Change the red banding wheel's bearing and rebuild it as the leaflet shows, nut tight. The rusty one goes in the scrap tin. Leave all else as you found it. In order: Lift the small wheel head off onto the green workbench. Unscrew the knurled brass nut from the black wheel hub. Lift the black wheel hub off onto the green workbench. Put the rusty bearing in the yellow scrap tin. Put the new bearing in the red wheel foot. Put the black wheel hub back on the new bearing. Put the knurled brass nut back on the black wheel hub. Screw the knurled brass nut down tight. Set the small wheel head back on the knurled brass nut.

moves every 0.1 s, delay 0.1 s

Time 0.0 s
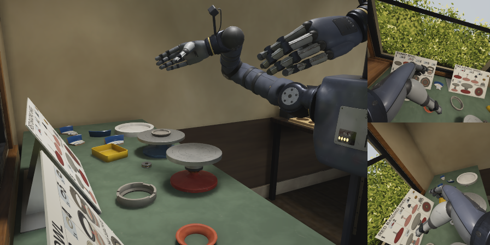C514 R485509495422541452448502585096t515488623i521606624m504606625r487607622l472604602e550521567 L544505392435561545564512576096t515512623i521394624m504394625r487393622l472396602e630533342

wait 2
Li501500500r500511501l500502501
Li502500500m501500500r500542494l502524507
Lm502500500r502564467l506554496
Li502500500r503553448l507562468
Lr502524454l504539454
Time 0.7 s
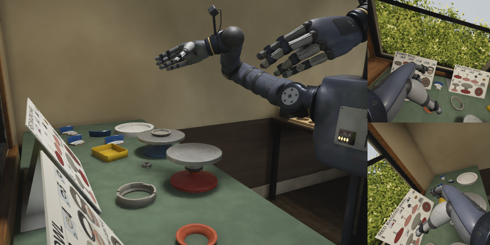C514 R485509495422541452448502585096t515488623i521606624m504606625r487607622l472604602e550521567 L544505392435561546564512576096t515512623i523395624m505394625r488435615l474421609e630533342

Lr501504475l502513462
Ll500499484
Lr500500497l501500495
Lr500500498
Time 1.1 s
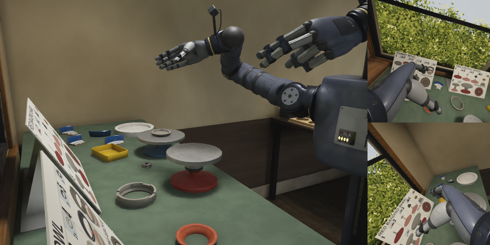C514 R485509495422541452448502585096t515488623i521606624m504606625r487607622l472604602e550521567 L544505392435561545564512576096t515512623i524395624m506394625r490460568l478461562e630533342

Ri501500500r500489501l500498501 Ll501500498
Ri502500500m501500500r500458494l502476507 Ll500500499
Rm502500500r502436467l506446496
Rm502500500r503448447l507438468
Ri501500500r502476454l504461454
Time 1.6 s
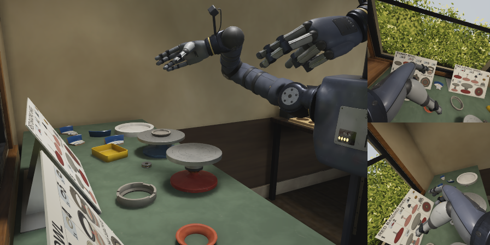C514 R485509495422541452448502585096t515488623i523605624m505606625r488565615l474579609e550521567 L544505392435561545564512576096t515512623i524395624m506394625r490460566l479461560e630533342

Rr501496475l502487462
Rr500500493l500501484
Rl501500495
R500498500r500500498 L500498500
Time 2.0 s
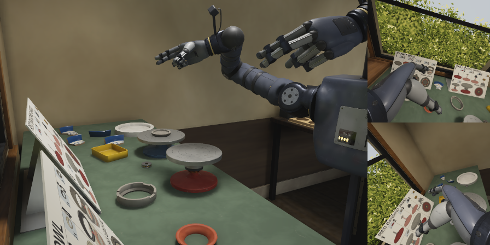C514 R485509495422541452448502585096t515488623i524605624m506606625r490540568l478539562e550521567 L544505392435561545564512576096t515512623i524395624m506394625r490460566l479461560e630533342

R500492500l501500498e500493500 L500492500e500492500
R500485500e500485500 L500485500e500485500
R501478500l500500499e501478500 L501479500e500479500
R501475500e502475500 L501476500e499477501
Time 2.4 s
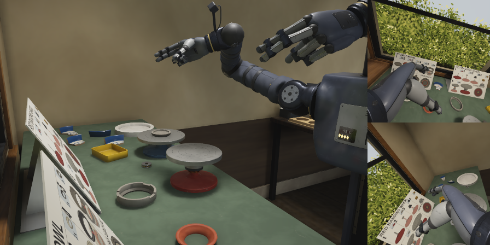C514 R485505495422541452448502585096t515488623i524605624m506606625r490540566l479539560e550517567 L544501392435561546564512576096t515512623i524395624m506394625r490460566l479461560e630529343

R501476500e501476500 L501475500e499477501
R500477500e500477500 L500477500e500477500
R500478500e500478500 L499477500e500477500
R500479500e500479500 L500479500e500479500
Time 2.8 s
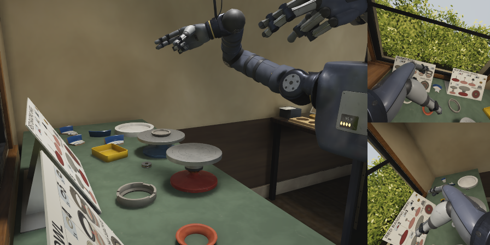C514 R485495495422541452448502585096t515488623i524605624m506606625r490540566l479539560e551507567 L544491392435561546564512575096t515512623i524395624m506394625r490460566l479461560e630519343

R500479500e500479500 L501479500e500480500
R500479500e499480500 L500480500e500480500
R500479500e499479500 L500479500e500479500
R500480499e499480500 L500480500e501479499
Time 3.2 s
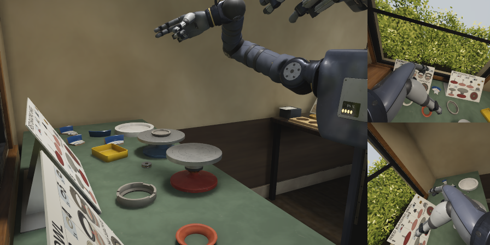C514 R485485495422541452448502585096t515488623i524605624m506606625r490540566l479539560e551498567 L544482392435561545564512576096t515512623i524395624m506394625r490460566l479461560e630510343

R500484500e498484500 L500484500e501482499
R501491500e498491500 L500491500e501490499
hold
hold
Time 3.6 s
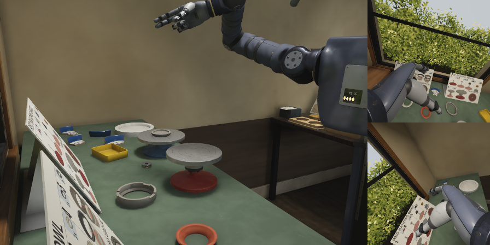C514 R486479495422541452448502585096t515488623i524605624m506606625r490540566l479539560e550491567 L544475392435561545564512575096t515512623i524395624m506394625r490460566l479461560e630503342

hold
R500499500
L501499500
B501500497
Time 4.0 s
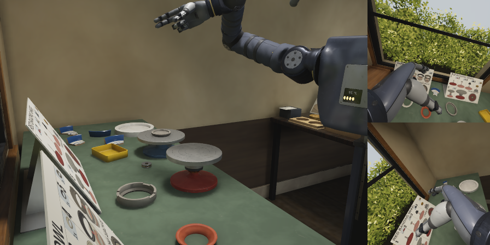C514 R485479495422541452448502585096t515488623i524605624m506606625r490540566l479539560e550491567 L544475392435561545564512576096t515512623i524395624m506394625r490460566l479461560e630503342

B502500487
B504500473
R499500502 B506500458
L498500502 B508500447
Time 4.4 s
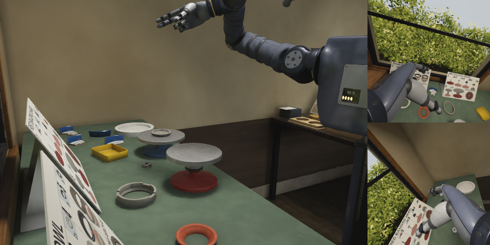C514 R486479502420541456453502588096t515488623i524605624m506606625r490540566l479539560e553491570 L539475397437561549568512572096t515512623i524395624m506394625r490460566l479461560e624503343

B510499437
R500500501 L499500502 B511499430
R501500501 B512499427
B512499427
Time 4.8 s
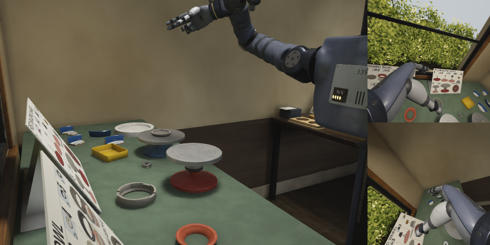C514 R492479531413541472471502596096t515488623i524605624m506606625r490540566l479539560e569491583 L523475417448561560581512557096t515512623i524395624m506394625r490460566l479461560e598503346

B511499428
B510499433
B509499441
L501499499 B508499451
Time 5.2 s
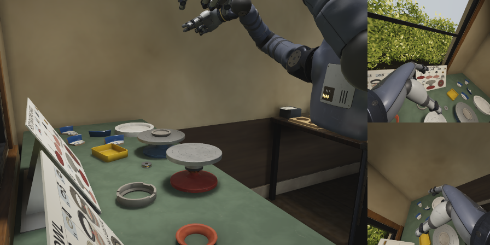C514 R504479559409541491491502600096t515488623i524605624m506606625r490540566l479539560e591492595 L511475442462561570591512539096t515512623i524395624m506394625r490460566l479461560e569503357

R500499499 B506500462
R499499498 L501500498 B504500476
L501500498
R500499498 L501499497
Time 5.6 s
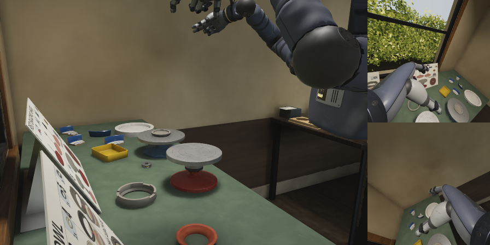C514 R511479571409541500501502600096t515488623i524605624m506606625r490540566l479539560e604492599 L507475454469561573595512530096t515512623i524395624m506394625r490460566l479461560e554503365

hold
hold
R500500500
hold
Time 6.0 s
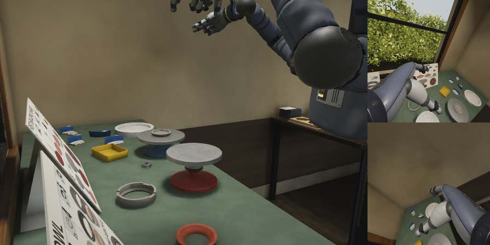C514 R511479571409541500501502600096t515488623i524605624m506606625r490540566l479539560e604491598 L507475453469561573595512530096t515512623i524395624m506394625r490460566l479461560e554503365

hold
hold
R497506497504495496500t500504501i500493501m500496500 L502505507508506494500t500496501i500507501m500504500
R492514495508490492500t500512501i500485501m500488500 L505511516516513487500t500488501i500515501m500512500
R489521492511485489500t500511501i500486501m500488500 L506514521522517482500t500489501i500514501m500512500
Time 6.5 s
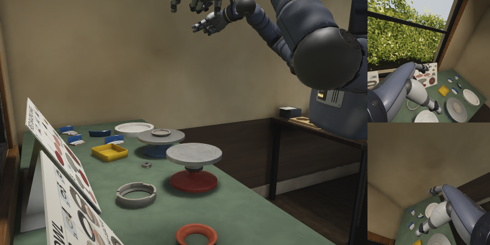C514 R511480570410543499498500600096t515488623i524604625m506606625r490540566l479539560e604492599 L508475454473559576596508528096t515512623i524396625m506395625r490460566l479461560e553505365

R488525490513482487500t500513500i500490500m500488500 L507513522524518480500t500487500i500509500m500512500
R490525488515480486500t500505500i500496500m500495500 L509510522525518478500t500495500i500504500m500505500
R492524487516479487500t500505500m500495500e475549501 L511506520525516476500t500495500m500505500
R495523486516478488500t500505500i500498500e472555497 L511502518524515474500t500495500i500502500l500500499
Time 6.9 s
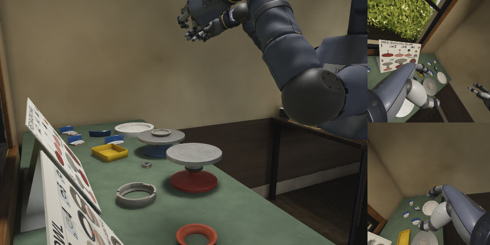C514 R506490566421560487472484594072t515503624i524589626m506591625r490540566l479539560e600504600 L512480464509531595597475499072t515497624i524411626m506409625r490460566l479461560e551520369

R495523487517478489500t500512500i500495500m500495500r500501498l500501498e477547494 L509499517524515473500t500487500i500505500m500506500r500499498l500499498
R497523487518478490500t500504500i500499500m500498500r500501500l501500500e487535494 L508496515523514472500t500496500i500501500m500502500r500499500l501500500
R499521486518478492500t500497500i500502500m501500500e494526495 L507494512522513471500t500503500i500499500m501500500
R500519486518478493500m500501500r500500501l500500501 L505491510521513471500i500497500r500500501e500520517
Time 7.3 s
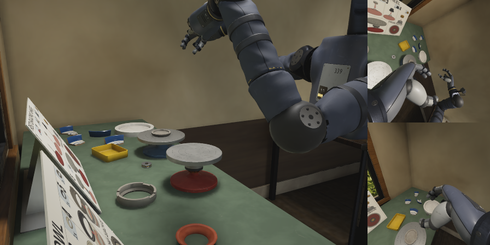C514 R505501560438576481439470574060t515511624i524585626m506587625r490540565l479539559e590523599 L517478472534487593576445465059t515488624i524415626m506414625r490460565l478461559e550534378

R500518486518477493500m500501500 L503489509520512470500e501515512
R500517486518477494500e496518495 L499488506519512469500m500499500e501510508
R501516486518477495500 L496487505518512468500e501505503
R502515487518477496500 L492486502518512468500e501503500
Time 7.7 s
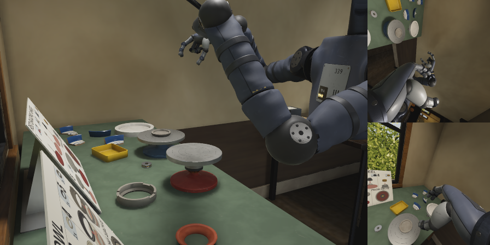C514 R505510554453587485417462539068t515505624i524588626m506588625r490540566l478539560e589531597 L518472475534445576538434435068t515495624i524412626m507412625r490460566l479461560e550542384

R503515487519477497500 L490486500517511468500e501507505
R503514487519477499500 L486488499516511468500e501512514
R502513487519477499500 L483488499516511468500e501514518
R502514487518477500500 L479490497516511467500
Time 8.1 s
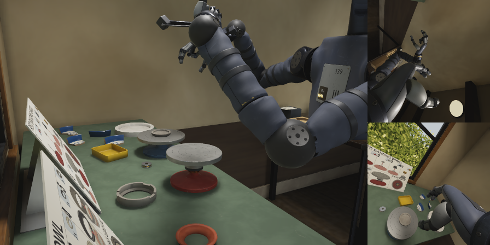C514 R507516548460592495408460498068t515505624i524588626m506588625r490540566l478539560e590535596 L513465474511417554495445416068t515495624i524412626m507411625r490460566l479461560e550544386

R502513488518477500500 L477492495516511467500
R502512488519477501500 L474495493516511467500
R502511488519477502500 L473497493516511467500
R502511487518477503500 L471500492515511467500
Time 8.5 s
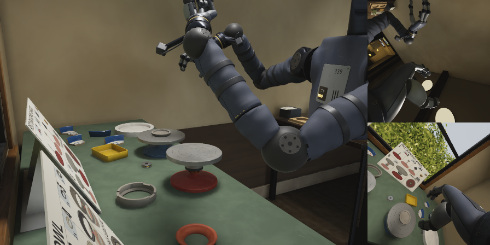C514 R507522544459591508417467456068t515505624i524588626m506588625r490540566l478539560e591534597 L501461472474410534461478411068t515495624i524412626m507411625r490460566l479461560e551550394

R502511488518477503500 L468504491515511466500
R502511488519477504500 L467508491516511466500
R501510488518477505500 L467512490516511467500
R501511488518477505500 L467516490515510467500
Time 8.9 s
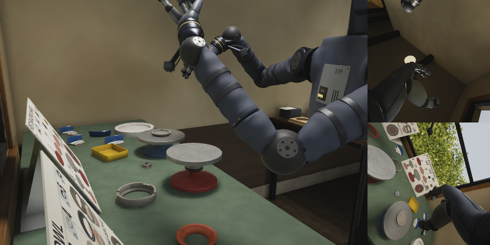C514 R508526539451585517439480423068t515505624i524588626m506588625r490540566l478539560e591533597 L486463468436427522446523419068t515495624i524412626m507411625r490460566l479461560e552553398

R501510488518477505500 L466519490515509467500
R501510487518477506500 L467523490516509466500
R500510487518477506500 L469527490516509466500
R500510487518477506500 L471532490516508466500
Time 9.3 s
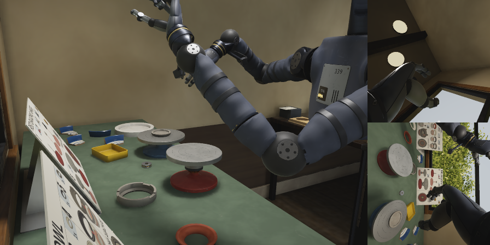C514 R508531534437575520470500405068t515505624i524588626m506588625r490540566l478539560e591528598 L470472463410461521457565437068t515495624i524412626m507411625r490460566l479461560e552554398

R500509487517477507500 L473535490516506466500
R500510486517477507500 L476538492516506466500
R500511486517477506500 L479539493516505466500
R500511485517477506500 L482542493515504466500
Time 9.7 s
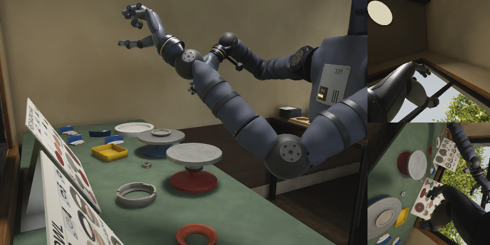C514 R507535528424564515502525403068t515505624i524588626m506588625r490540566l478539560e589525598 L458489460404504527493592460068t515495624i524412626m507411625r490460566l479461560e553554395

R501511484517477507500 L485544493515503465500e501498493
R502510484517476507500 L490545493515502465500e501499495
R502510484517476506500 L495545494515500465500e501501499
R502511484517477506500 L499547496514499464500e500499496
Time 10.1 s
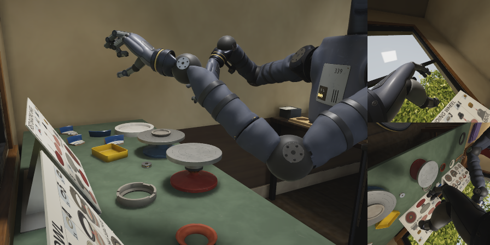C514 R507539520415553502530550419068t515505624i524588626m506588625r490540566l478539560e581531594 L452509457418544537540590482068t515495624i524412626m507411625r490460566l479461560e553554393

R503512483516477506500 L502546498513498464500e497491489
R504512482516476505500 L506545497511496464500e496489489
R505511482517476505500 L511543497510495463500e497492496
R506511482517476504500 L515540499509494463500e495489497
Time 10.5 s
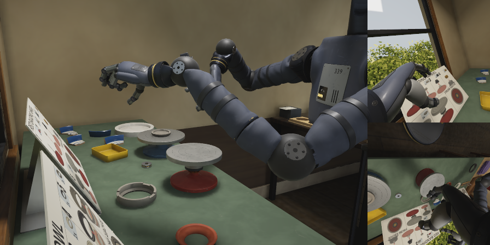C514 R508544512414547483549570448068t515505624i524588626m506588625r490540566l478539560e574536590 L454531456448571547581559500068t515495624i524412626m507411625r490460566l479461560e553552389

R507512481517476503500e480503487 L518538500508493463500e494489501
R508513481516476502500 L522535500505491463500e495492507
R510513482516475502500 L525532501503490463500e494493513
R512513483516475500500 L528528501501489463500e493491515
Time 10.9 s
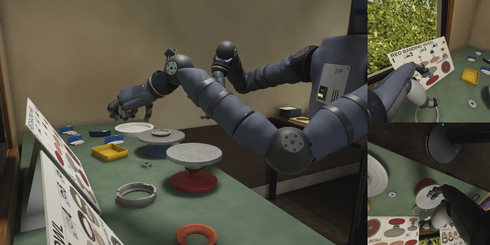C514 R512549504420549465556582487068t515505624i524588626m506588625r490540566l478539560e565538584 L463548456486583554599507515068t515495624i524412626m507411625r490460566l479461560e551549390

R513514483516476499500 L529523501499488464500e492488515
R514517483516476498500e479497483 L530517501496488464500e489476510
R515520484516477496500e480487487 L531514500493487464500e487467504
R514524487514481496500e485487490 L531514499491487465500e488466505
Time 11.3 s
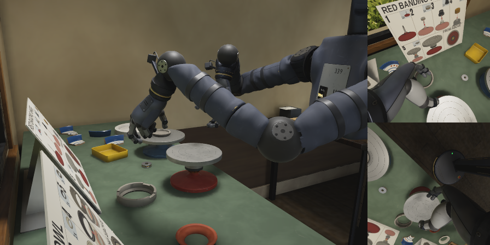C514 R518556496437560451554580528068t515505624i524588626m506588625r490540566l478539560e557539577 L477559457522581555584456532068t515495624i524412626m507411625r490460566l479461560e548543396

R511526490510485496500e491498491 L529518499491488468500e491473508
R506523495505492497500 L520520500493492479500e496486506
R502517498502497499500 L509520500496496490500e498494502
R500509499 L503513500
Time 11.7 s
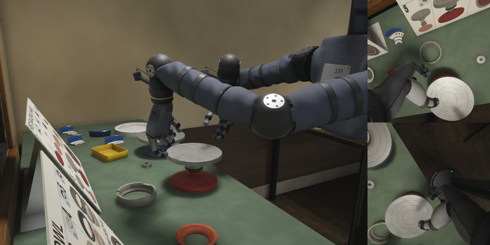C514 R523567491451571449549571551068t515505624i524588626m506588625r490540566l478539560e552537573 L490566457546572552551430550068t515495624i524412626m507411625r490460566l479461560e544533398

L501504499500500499500
hold
hold
R501507502t500505500i500497500m500496500 L500507502t500496500i500503500m500504500e500499499
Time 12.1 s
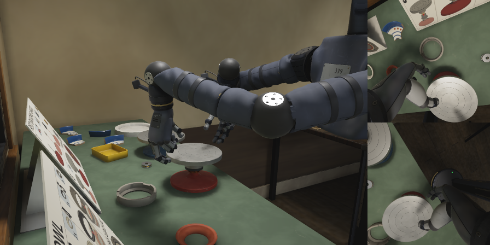C514 R523569491452571449548571552068t515505624i524588626m506588625r490540566l478539560e552538573 L491569457548570552548429551068t515495624i524412626m507411625r490460566l479461560e544532398

R501515502i500496500m500495500 L500515503t500495500i500504500m500505500e500500498
R501520503t500505500i500496500m500495500 L501520503t500495500i500504500m500505500e501504499
R501521503t500505500i500496500m500495500 L502521504t500495500i500504500m500505500
R501519503t500504500i500496500m500495500 L502519504t500496500i500504500m500505500
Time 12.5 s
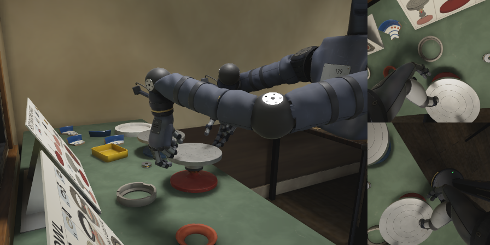C514 R523575492452571449548571552060t515509624i524585626m506584625r490540566l478539560e555540574 L491575458548571552548429551060t515491624i524415626m506416625r490460566l479461560e544533397

R501516502t500504500i500496500m500495500 L502516504t500496500i500505500m500505500
R498509498t500504500i500495500m500495500 L504509504t500496500i500505500m500505500
R495504494t500504500i500495500m500495500 L507504506t500496500i500505500m500505500
R493500491t500504500i500495500m500495500 L508501508t500496500i500505500m500505500
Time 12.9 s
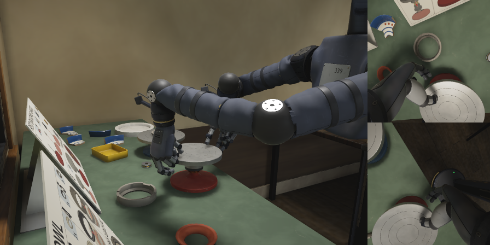C514 R523582492452571449548571552050t515514624i524580626m506578625r490540566l478539560e557542575 L492581460548571552548429551050t515486624i524421626m506422625r490460566l479461560e545537398

R492499491t500504500i500495500m500495500 L508500508t500496500i500506500m500505500
R493499493t500504500i500495500m500495500 L507500507t500496500i500506500m500505500
R495500495t500504500i500494500m500495500 L505500505t500496500i500506500m500505500
R497500497t500504500i500494500m500495500 L504500504t500496500i500506500m500505500
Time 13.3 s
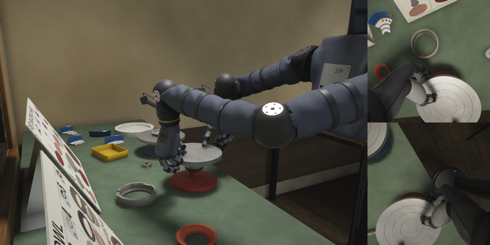C514 R520582489452571449548570552039t515519624i524574626m506572625r490540566l478539560e554543571 L495582463548571552548429551039t515482624i524427626m506428625r490460566l479461560e546538398

Rt500504500i500494500m500495500 Lt500496500i500506500m500505500
Rt500504500i500494500m500495500 Lt499496500i500506500m500505500
R500500499t499504500i500494500m500495500 Lt499495500i500501500m500505500
Rt499505500i500496500m500495500 Lt499500500m500505500
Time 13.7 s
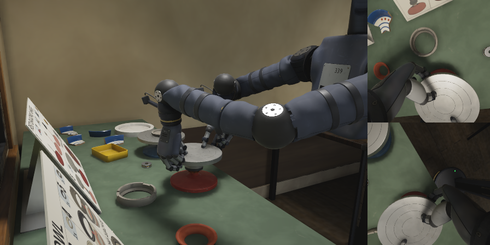C514 R519582488452571449548571552028t516523624i524567626m506566625r490540566l478539560e553543571 L496582464548571552548429551028t515477624i524434626m506434625r490460566l479461560e546538398

R500498500t499500500i500499500m500495500 L500497500m500505500
R500490500i500500499m500495500 L500489500t500501500m500505500
R500479499m500495500 L500480500m500505500
R500470499t501508498i499493498m500497498 L501470500t501493499i499506499m500503499e494478495
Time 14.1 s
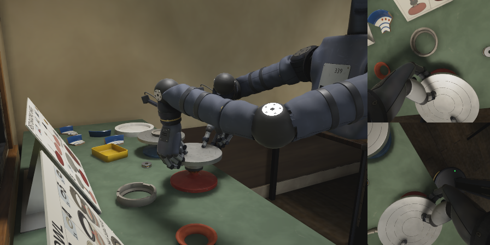C514 R519580488452571449548571552025t515524625i524567626m506561626r490540566l478539560e553543570 L496580464549570552548429552027t515477625i524431626m506439626r490460566l479461560e545538398

R501467497t502519495i498488497m500492495r500500498l501500498 L502466497t502482496i499511497m499508496r500500497l500500498e493469490
R502468486t503528491i498483495m499488493r500500497e482481488 L503467487t503473491i498516495m499511493l500500497e496471483
R504472475t503526491i498483495m499487494l501500497e476473480 L504471476t502474491i498516495m499512493r500500497e500477474
R507483466i498483495r500500497e474478473 L508483466i498516495m499513494r500500497l501500497e505485466
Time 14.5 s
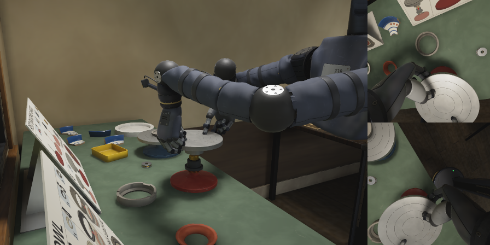C514 R519568486451570448548571551018t515529623i524565625m506559624r490540564l479539558e548537568 L497568462548571552548429551018t515471624i524434625m506442625r490460564l479461558e544528394

R512496461r500500497l501500498e476492466 L512496461499500501500i498515496r500500497e510496461
R515505461l500500498 L515506461l501499498e513503461
R516510463r500500497l500500498 L517511464r500500497l500500498
R518514466501499498500 L519514466499500501500
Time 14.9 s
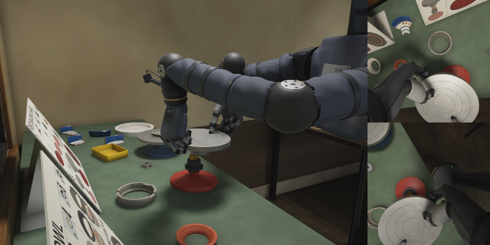C514 R523565470451570448548572551016t514530623i524564625m506558624r490540561l479540556e538533555 L501565446548570553548429551015t514470623i524436625m505443624r490460561l479461555e548525378

R519516467r500501497l500501498 L520515467499499501500r500499497l500500498
R519516468501498499500 L521516468498499501500
R520516469 L522517468498499501500
R520516469501497499500m500489495r500501498l500501498 L523516468498498501500r499499498l500499499
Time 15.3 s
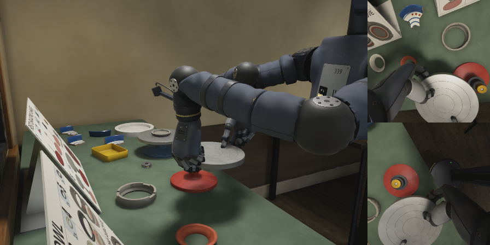C514 R531572456452570447547572552016t514530623i524564625m506558624r490541558l479540553e534538540 L509571431548570554547428552015t514469623i524435625m505443624r490459558l479460553e556530363

R521515469501497499500 L524515468499498501500
R522513470501496499500 L526514468499497501500
R523511470501495498500r499501499e497500466 L527512468498496501500r500498499l500499499
R523508470501495498500e496492466 L528509467498495502500
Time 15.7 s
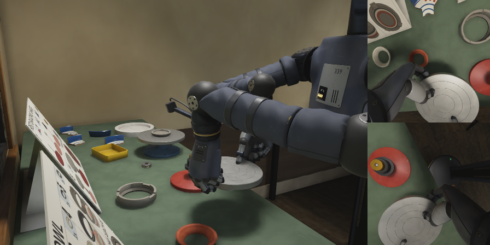C514 R540578443454569445545572553016t514530623i524564625m506558624r490542556l478541551e533542526 L519578417546569556544428553015t514469623i524436625m505443624r490458556l478459552e568533349

R522507472502494499500e498494466 L529508467498495501500
R520513475502494499500 L528514470498495501500
R517521479501494499500 L524521476498495501500
R510528488501496499500 L514527486
